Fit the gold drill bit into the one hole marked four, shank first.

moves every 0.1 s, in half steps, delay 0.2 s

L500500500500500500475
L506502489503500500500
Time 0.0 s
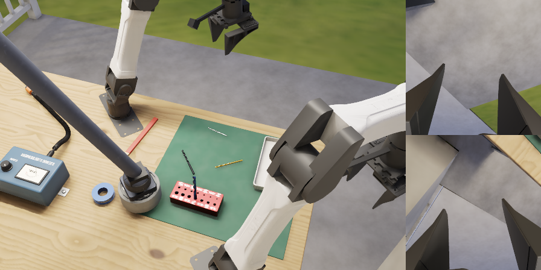C549 R581680363496600498451500587075 L510681493499600499452500587075

L515504471506502499500
L524508446508504499500
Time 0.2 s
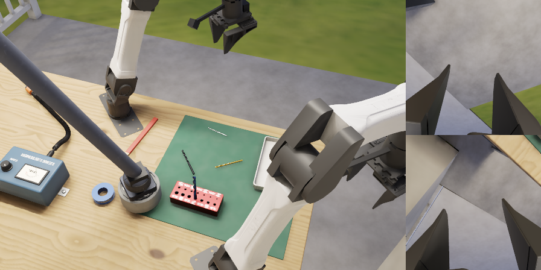C549 R581680363496600498451500587075 L510681493499600499452500588051

L534508420511508496500
L536510404513508493500
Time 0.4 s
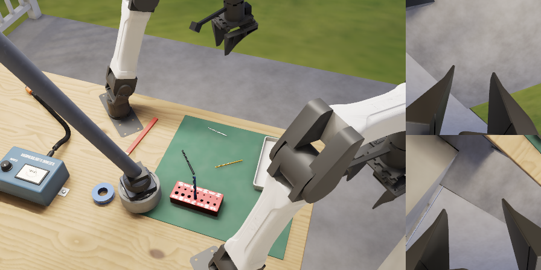C549 R581680363496600498451500587075 L512682489499600501452498588050

L535510399513508493500
L527512397513506493500
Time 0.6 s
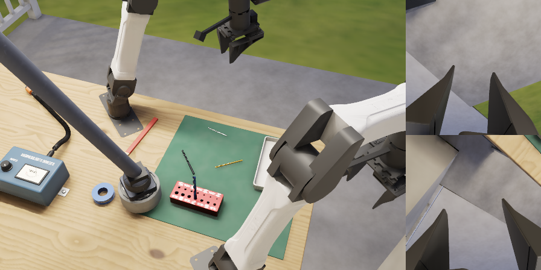C549 R581680363496600498451500587075 L515683481501600505455496589050

L520512396513506490500
L509512393511506489500
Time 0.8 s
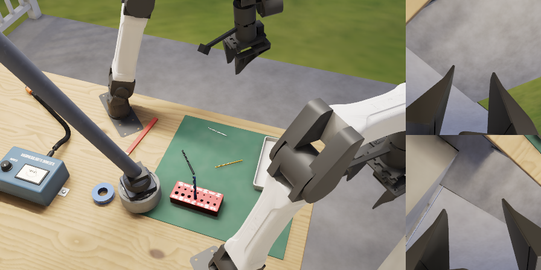C549 R581680363496600498451500587075 L519684471504599510458493590050

L505512392510506487500
L499512393509506485500
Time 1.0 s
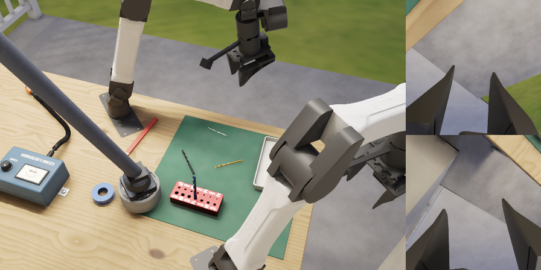C549 R581680363496600498451500587075 L521686460507599514459490591050

L493512391509508485500
L488510392507508485500
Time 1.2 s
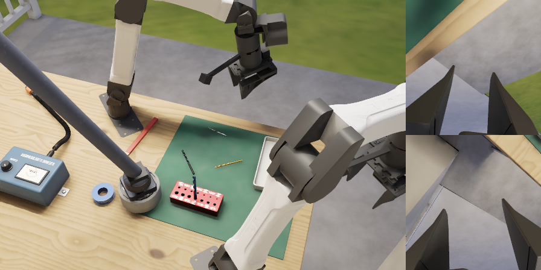C549 R581680363496600498451500587075 L522687450512598517461489591050

L482512393505506484500
L475512395502506481500
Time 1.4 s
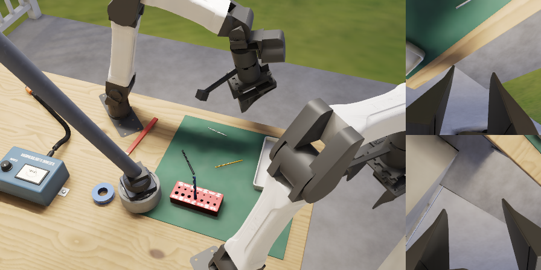C549 R581680363496600498451500587075 L521688439518596519463489592050

L468512397499506482500
L461514399499508482500
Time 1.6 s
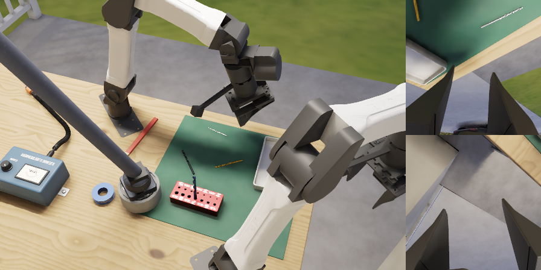C549 R581680363496600498451500587075 L520690428525595520465490593050

L455518402496508482500
L456518416495506484500
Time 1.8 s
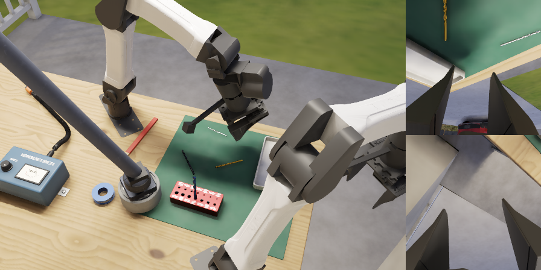C549 R581680363496600498451500587075 L517691418531593518467493594050

L462516435495504486500
L473512454497504490500
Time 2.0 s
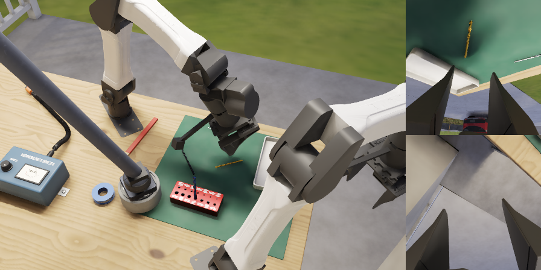C549 R581680363496600498451500587075 L512693408537591516469496595050

L479508471499502494500
L489502484498500496500
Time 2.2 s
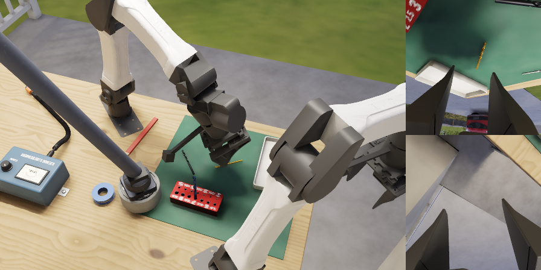C549 R581680363496600498451500587075 L509695402541590514471499596050

L495502494
hold
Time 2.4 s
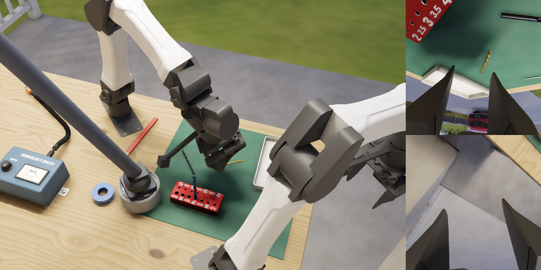C549 R581680363496600498451500587075 L507695399543589513471500596050

hold
L500500503501500498469
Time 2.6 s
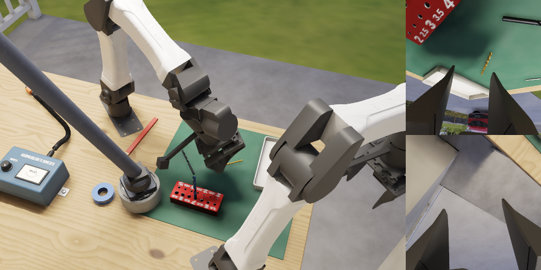C549 R581680363496600498451500587075 L507696399543589513471500596050

L505504509502498497500
L511510519501498496500
L515516527502496494500
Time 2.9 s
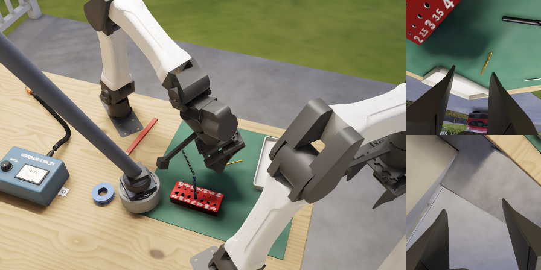C549 R581680363496600498451500587075 L507696399543589513471500596039

L520522536502494491500
L522526534503494490500
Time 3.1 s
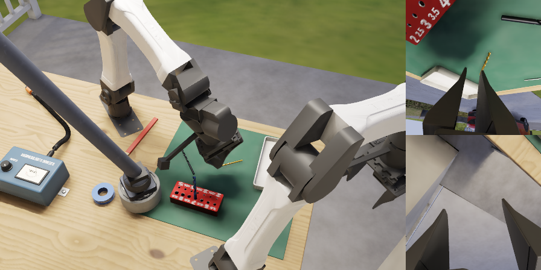C549 R581680363496600498451500587075 L508697400544589514471500596019

L516526528505494491500
L509520517502496494500
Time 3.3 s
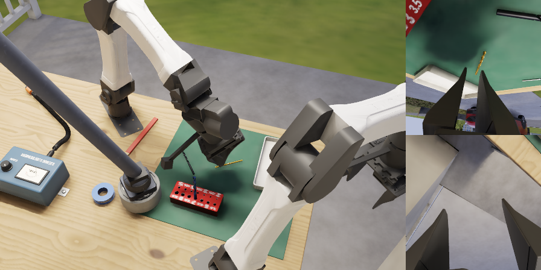C549 R581680363496600498451500587075 L510699404546587515468500595019

L506520512501496496500
L502518507
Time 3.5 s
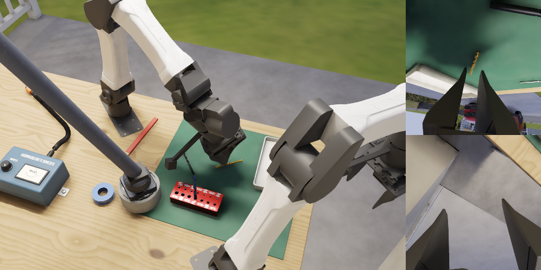C549 R581680363496600498451500587075 L511702407548586518467500594019

L499516504
L498514503502500501500
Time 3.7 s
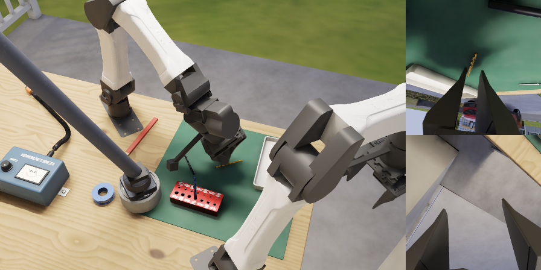C549 R581680363496600498451500587075 L512704408550585518465500594019

L495514504503500502500
hold
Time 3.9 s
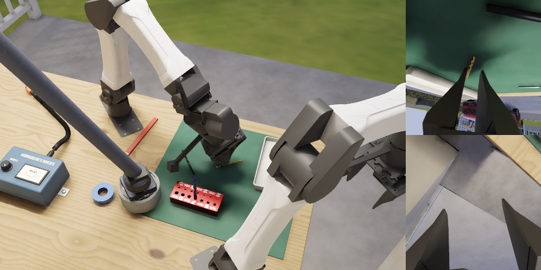C549 R581680363496600498451500587075 L512705408550585518465500594019

L499510504
hold
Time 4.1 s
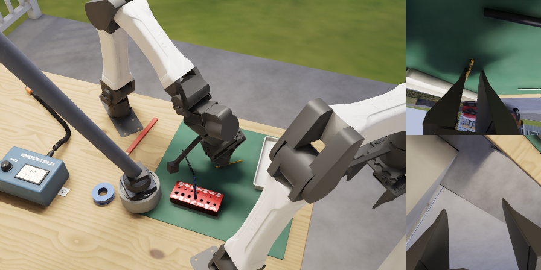C549 R581680363496600498451500587075 L512706408550585518466500594019

hold
L497508498
L499504492502502501500
L500500490500502500500
L500498487
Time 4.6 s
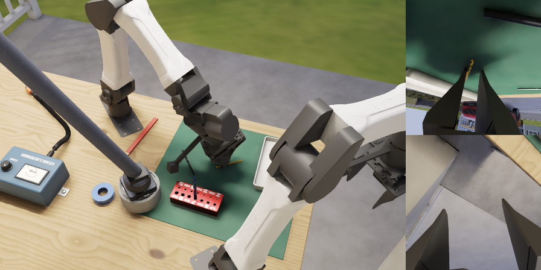C549 R581680363496600498451500587075 L512706407550585519466500594019

L499502489
L499508494499502502500
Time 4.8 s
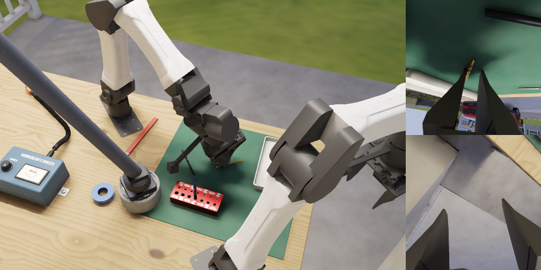C549 R581680363496600498451500587075 L512705407550585519466499594019

L498510499
L495514496
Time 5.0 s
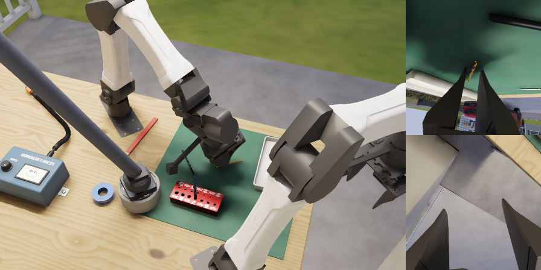C549 R581680363496600498451500587075 L511706406550585518467499594019

L496514499499500502500
hold
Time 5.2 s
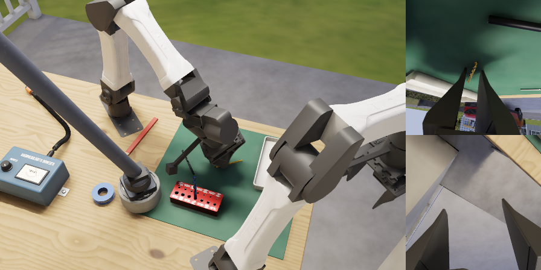C549 R581680363496600498451500587075 L511706406550585518467499594019

hold
L495514496498500503481
hold
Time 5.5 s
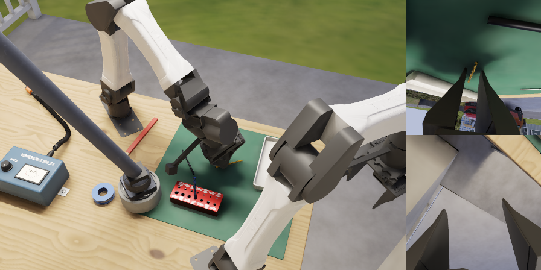C549 R581680363496600498451500587075 L511706406550585519467499594019

hold
L501514488494500501500
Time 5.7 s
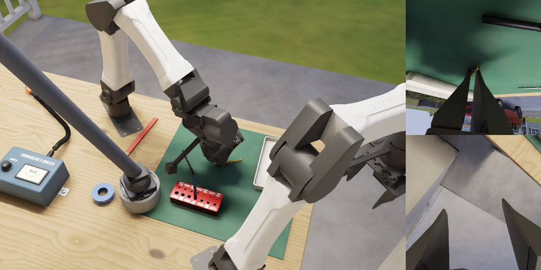C549 R581680363496600498451500587075 L511706407549585520467497594003

L499514492
hold
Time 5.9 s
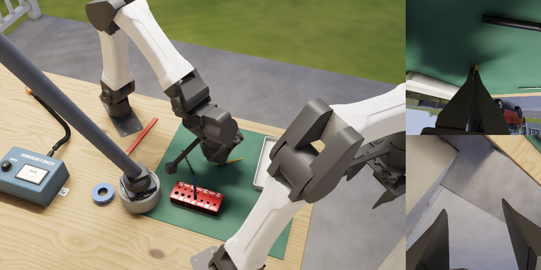C549 R581680363496600498451500587075 L511706407550585520467497594003

hold
L498500493
L495484491492498504500
L490464487487496510500
L486446479480494513500
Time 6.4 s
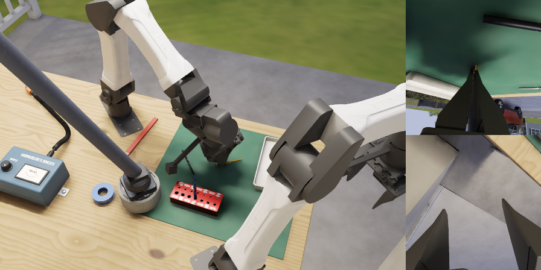C549 R581680363496600498451500587075 L511706407550585519467498594003

L486440476473490515500
L480446477473486519500
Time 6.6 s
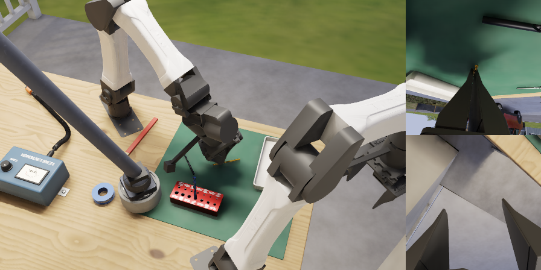C549 R581680363496600498451500587075 L509704406546587518466499594003

L477454477473486522500
L474456478472486524500
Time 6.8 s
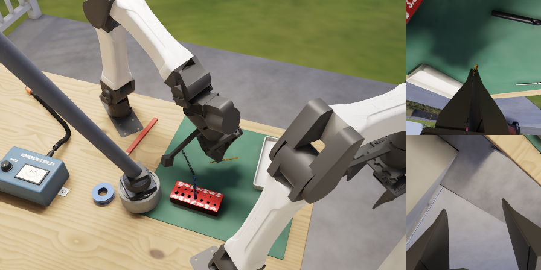C549 R581680363496600498451500587075 L508698404541591512463505593003

L474456478472484524500
L477458477473484522500
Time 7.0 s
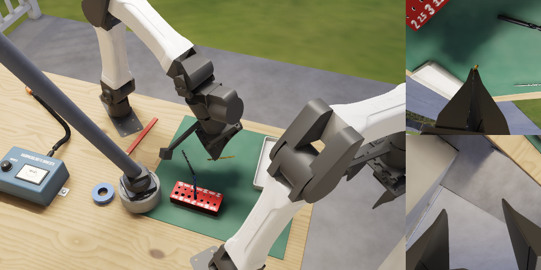C549 R581680363496600498451500587075 L505694402533594505458510590003

L480460477473484522500
L480462477473484522500
